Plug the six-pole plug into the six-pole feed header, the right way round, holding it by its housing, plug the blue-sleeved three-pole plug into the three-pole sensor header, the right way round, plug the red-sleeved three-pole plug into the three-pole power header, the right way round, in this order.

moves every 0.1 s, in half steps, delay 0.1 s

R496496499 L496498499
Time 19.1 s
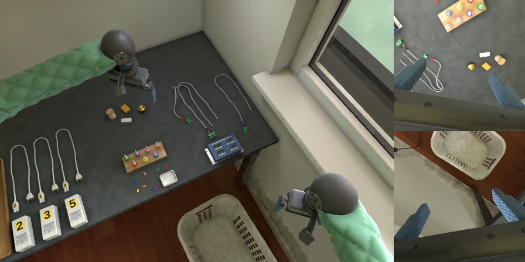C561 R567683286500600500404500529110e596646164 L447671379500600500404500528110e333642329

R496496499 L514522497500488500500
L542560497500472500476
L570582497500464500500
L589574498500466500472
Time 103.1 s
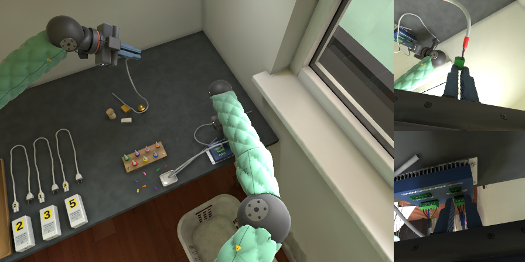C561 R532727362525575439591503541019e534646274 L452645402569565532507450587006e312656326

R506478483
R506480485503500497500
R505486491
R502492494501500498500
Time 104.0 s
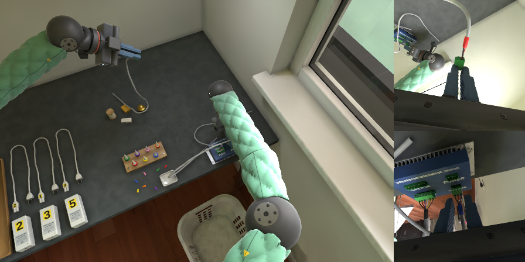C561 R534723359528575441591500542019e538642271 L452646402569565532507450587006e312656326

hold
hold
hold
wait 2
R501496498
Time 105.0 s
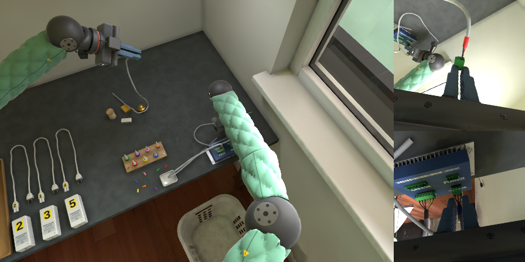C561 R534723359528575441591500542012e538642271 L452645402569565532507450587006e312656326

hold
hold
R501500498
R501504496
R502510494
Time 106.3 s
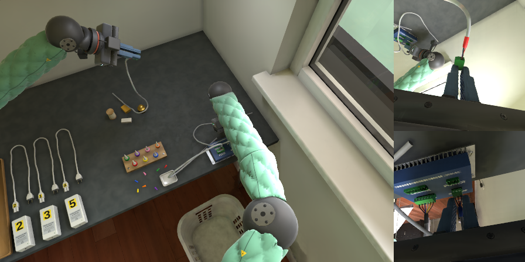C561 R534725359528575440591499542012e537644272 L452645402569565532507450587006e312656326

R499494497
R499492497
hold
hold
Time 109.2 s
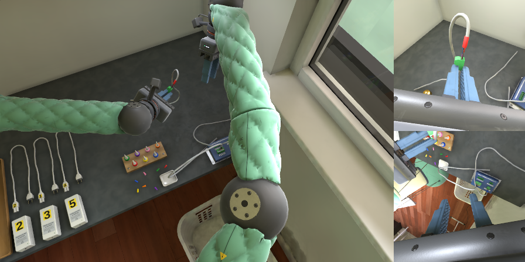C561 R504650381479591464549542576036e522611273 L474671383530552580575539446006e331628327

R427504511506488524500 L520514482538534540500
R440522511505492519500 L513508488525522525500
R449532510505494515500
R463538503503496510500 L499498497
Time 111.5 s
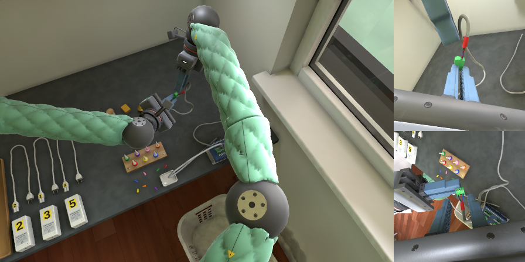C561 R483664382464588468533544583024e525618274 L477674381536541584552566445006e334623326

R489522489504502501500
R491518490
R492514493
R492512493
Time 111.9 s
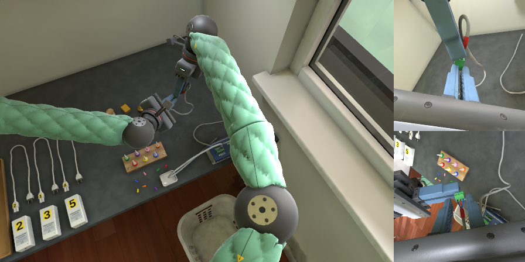C561 R481669381463588470534543584024e529620272 L477674381536541584552566445006e334623326

R492510493
hold
hold
R499496497500500500476
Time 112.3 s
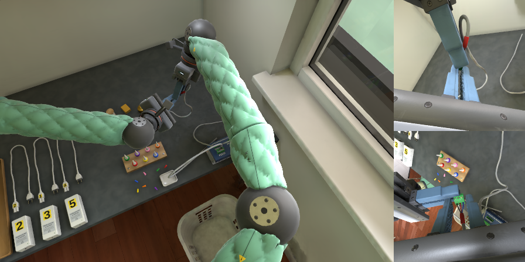C561 R480671380463588470534543584024e530621272 L477674381536541584552566445006e334623326

hold
hold
hold
hold
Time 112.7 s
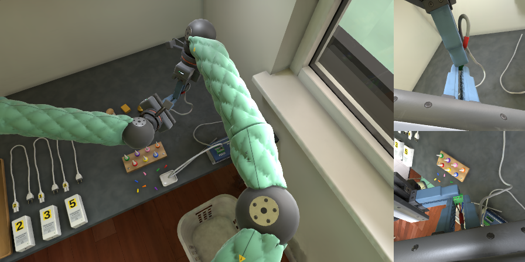C561 R480671380463588470534543584015e530621272 L477674381536541584552566445006e334623326

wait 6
L499496497500500500510
hold
R499496497
hold
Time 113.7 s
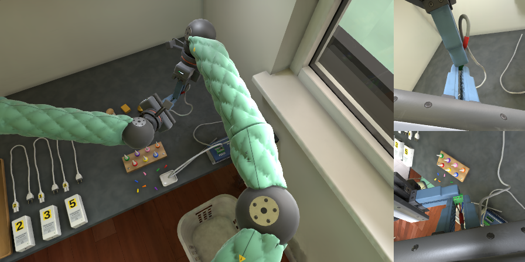C561 R480671380463588470534543584015e530621272 L477674381536541584552566445006e334623326

hold
hold
hold
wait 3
R512500509498504493500 L493488480500500500514e500498500
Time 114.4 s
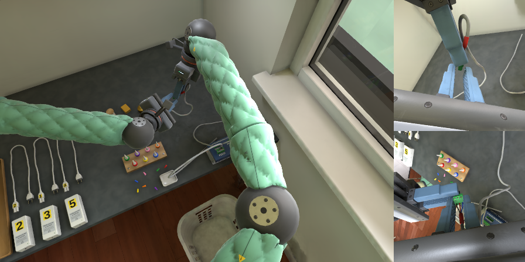C561 R480671380463588470534543584015e530621272 L477674381536541584552566445016e334623326

R528504522496510483500 L482480463e493492497
R546516520493516474500 L467470451e474488494
R560528510491520467500 L453470454e464490493
R573540500489522462500 L434474481e443498491
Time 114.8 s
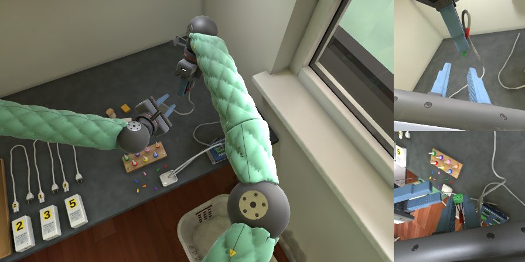C561 R486673384470590469543542580015e525621274 L473671375536541584552566445030e330620325

R580550492489524457500 L415482510e423506488
R580558488488524459500 L402490527e411512485
R575562484489522462500 L401490528e413514481
R569564477490520464500 L404488527e418514479
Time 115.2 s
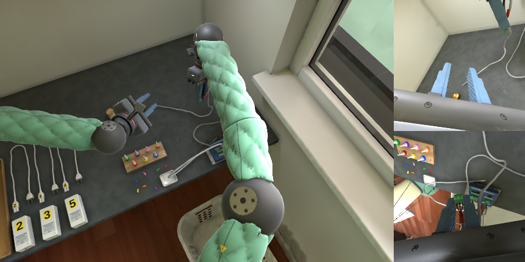C561 R502683383490593465566533567015e523621276 L457667375536541584552566445030e314618321

R566566474491520467500 L404488525e415514476
R562562472493518469500 L404486525e418514473
R556564470494516472500 L404488525e419518471
R551562468495514474500 L406488526e424516469
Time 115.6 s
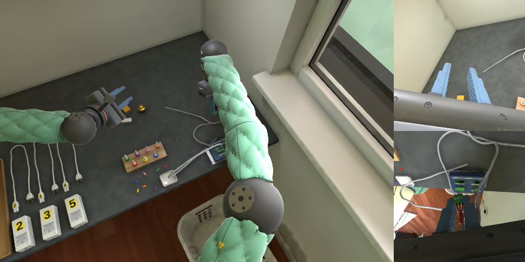C561 R515697379507591458582519555015e525624276 L437665381536541584552566445030e294619315

R548562465493514478500 L409486525e429516468
R540556464495512481500 L446490513e463512484
R536554467496510483500 L481494504e494510500
R530548473496508488500 Le510506508
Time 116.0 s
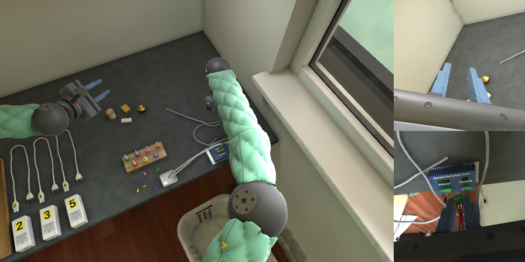C561 R525710372517587453589507545015e528627275 L419664386536541584552566445030e279622308

R521546480497506492500
R510536485500502496500
R504530489 L499496497
R503516493
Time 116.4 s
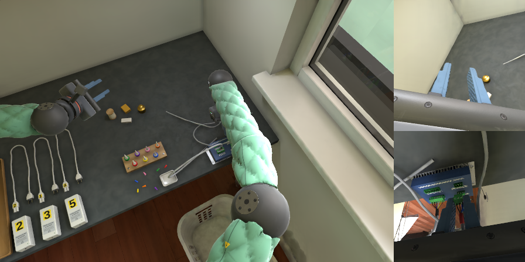C561 R529720368521584451591502542015e530631275 L420664386536542584552566445030e279622308

hold
hold
hold
hold
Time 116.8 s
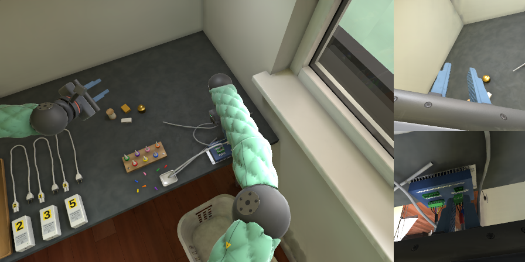C561 R529722368521585451591502542015e530632275 L419664386536542584552566445030e278622308

L503498497
R503498497
L503498497
hold
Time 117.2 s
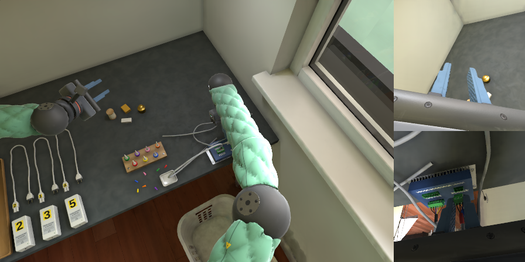C561 R529722368521585451591502542015e530632274 L420664386536542584552566445030e279622308

hold
hold
R501504496
R501512496
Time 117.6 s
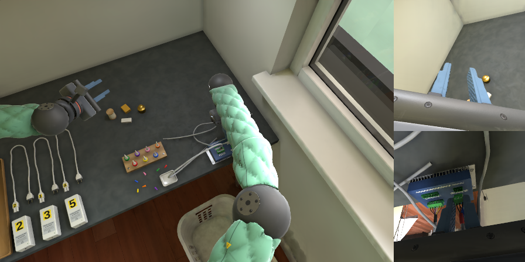C561 R530723368521585451591502542015e530632274 L420664386536542584552566445030e279622308

R501510496
hold
hold
hold
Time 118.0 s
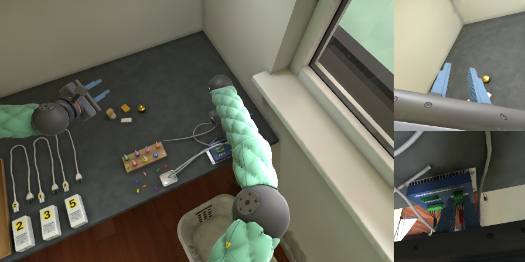C561 R530725368521585451591502542015e530634275 L420664386536542584552566445030e279622308

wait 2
R501498496
hold
R501498496501502498500
R502498494
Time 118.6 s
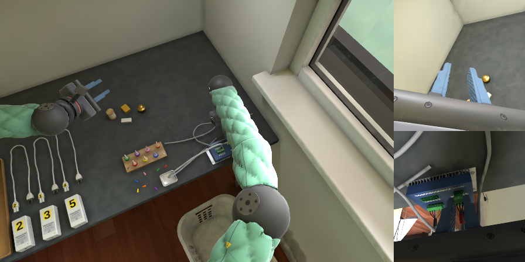C561 R530725368521585451591502542015e530634275 L420664386536542584552566445030e279622308

hold
hold
hold
R501500498
R501502498
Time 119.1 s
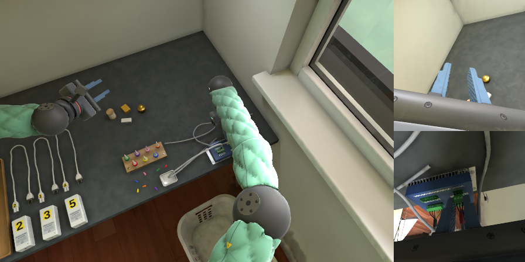C561 R530725367521585451591501541015e531633274 L420664386536542584552566445030e279622308

R501504496
R502504494
R502508494
R503510493497500501500
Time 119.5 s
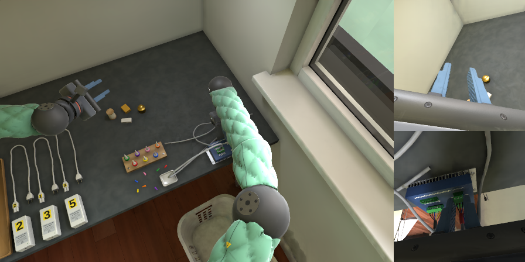C561 R530726368521585451591501541015e531634275 L420664386536542584552566445030e279622308

R503512493
R504514491
R504514491500500500500
R504510491
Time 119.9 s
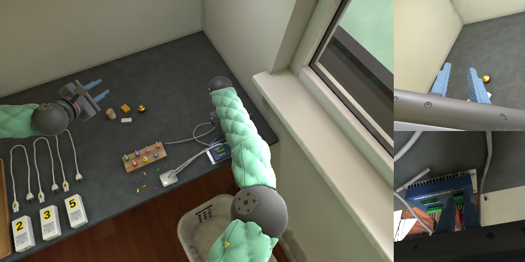C561 R530726368521584450591502541015e530635275 L420664386536541584552566445030e279622308

R503504493
R502500494
R501498496
hold
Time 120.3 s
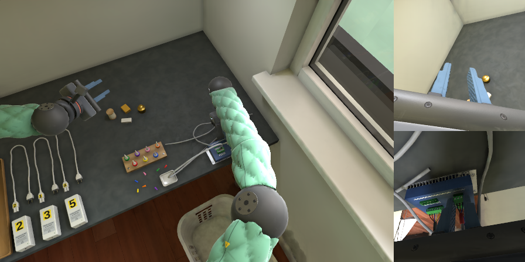C561 R530726368521584450591502541015e530635275 L420664386536542583552566445030e279622309

hold
R502498494500500500510
R502498494500500500504 L501496498
hold
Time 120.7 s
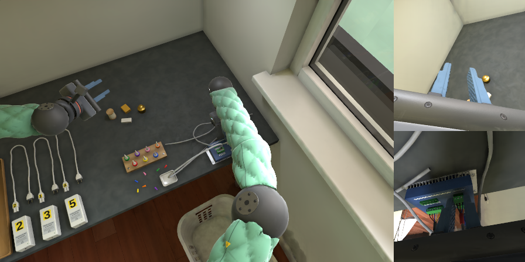C561 R530727367521584450591502541025e530635275 L420664386536542584552566445030e279622308

hold
hold
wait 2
R502492494497500497500
R504484491493500495500
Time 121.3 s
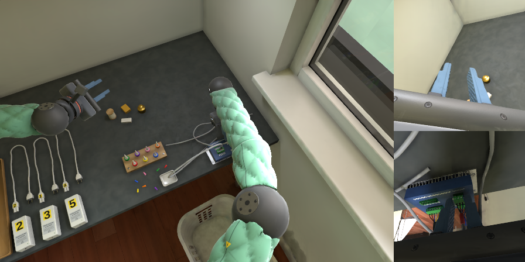C561 R530727367521584450591502541019e530635275 L420664386536542584552566445030e279622308

R504482489491500495500
R506482490491500495500
R503488493
R502492494
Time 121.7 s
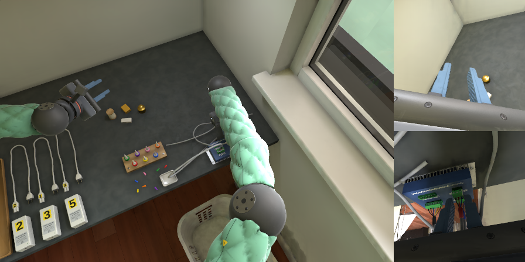C561 R531724366524581446591501541019e529634276 L420664386536542584552566445030e279622308

hold
hold
R501498498500500500493
Re475522516
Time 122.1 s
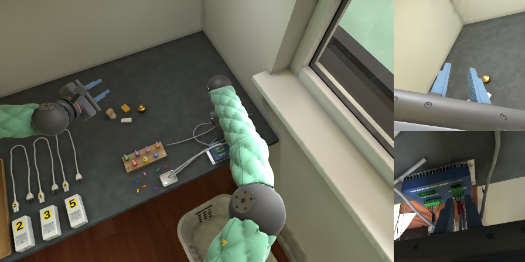C561 R531723366524580445591501541019e529634276 L420664386536542584552566445030e279622308

hold
hold
R501496496
hold
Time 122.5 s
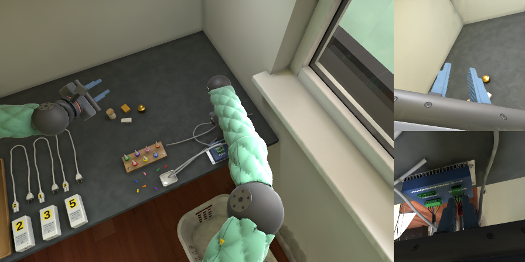C561 R531723366524580445591501541012e528633276 L420664386536542584552566445030e279622308

hold
R501500496
R501504496501498498500
R501508496
R501512496
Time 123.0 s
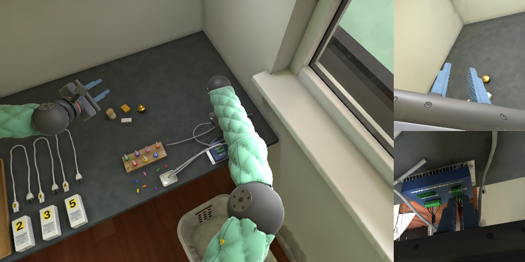C561 R531724366525580445591500542012e528633276 L420664386536541584552566445030e279622308

R502516494
R502522494
R503526493
R503528493
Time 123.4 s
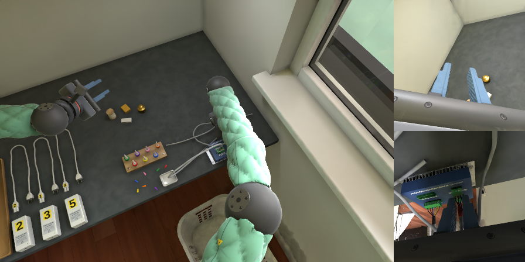C561 R531725366526580445591499542012e527634277 L420664386536541584552566445030e279622309

R503516493
R503510493
R502502494
R502494494
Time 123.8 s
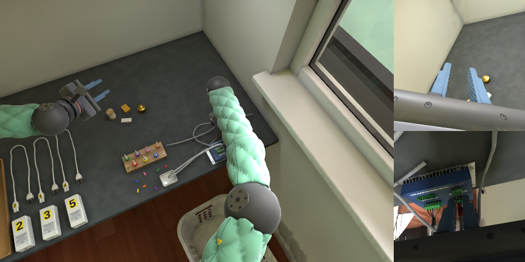C561 R531725366526580445591500542012e527635277 L420664386536542584552566445030e279622309

hold
hold
R501494496
R501494496
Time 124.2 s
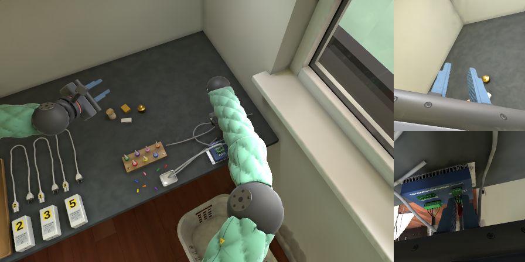C561 R531725366525580445591500542012e528634276 L420664386536542583552566445030e279622308

hold
R501496496500500500504
R499488504
R492476514500500500503
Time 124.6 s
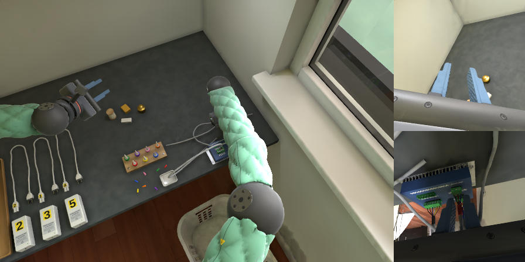C561 R531724366525580445591500542016e528634276 L420664386536542584552566445030e279622308

R487466523
R485460527
R485454528502500501500
R484446530504500501500
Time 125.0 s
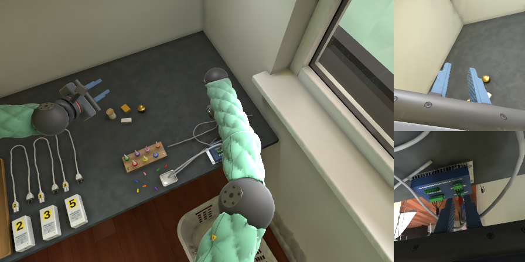C561 R528717371525580445591500542018e523634279 L420664386536542584552566445030e279622308

R482438525509500504500
R474424518517500506515
R472414506524500511500e508452486
R468410494527500513540
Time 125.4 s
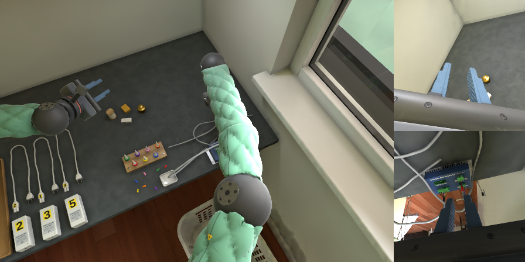C561 R523704377522585452591500542020e521628279 L420664386536542583552566445030e279622308

R466408487527500513530 L501496496
R464406482527500513500
R472428483520500510500
R487464489
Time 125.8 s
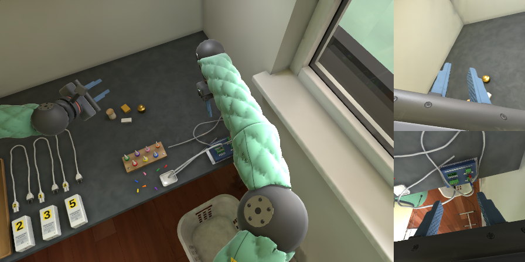C561 R516685374515594470591499542060e530611269 L420664386536541584552566445030e279622308

R497494497 L501498498
hold
hold
hold
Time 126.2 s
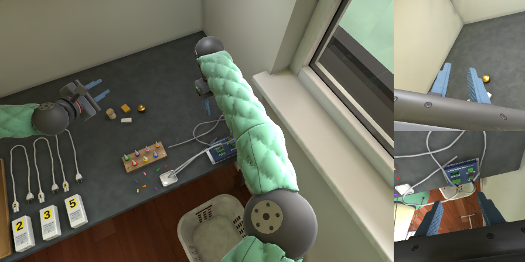C561 R515684374514595471591499542060e532608266 L420664386536542583552566445030e279622308

hold
R502496494 L501494496
R502496494
hold
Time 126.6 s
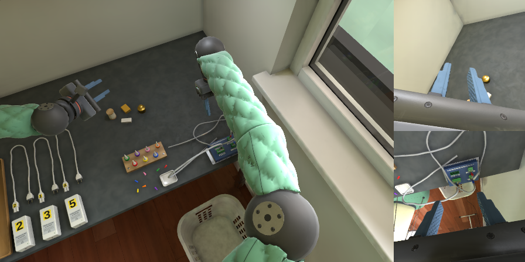C561 R515683374514595471591500542060e532608266 L420664386536541584552566445030e279622308

hold
hold
hold
hold
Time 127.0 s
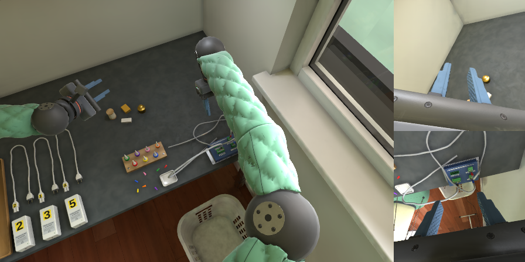C561 R515683374514595471591500542060e533608265 L420664386536542584552566445030e279622308

hold
hold
hold
